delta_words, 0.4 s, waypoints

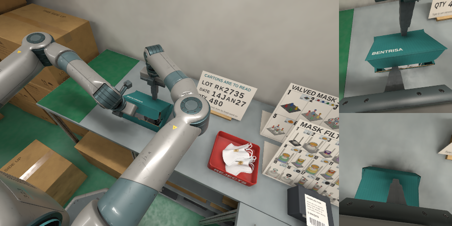R -35 647 587, 0 100 1, 91 0 -41, 0. L -139 657 480, 17 90 40, 91 0 -41, 0. Base. Camera 750, 6 80 60, 100 -7 0

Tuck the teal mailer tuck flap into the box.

R left 1 down 16 near 3 tipaway 0 L down 1 near 1 tipaway 0 B500500500
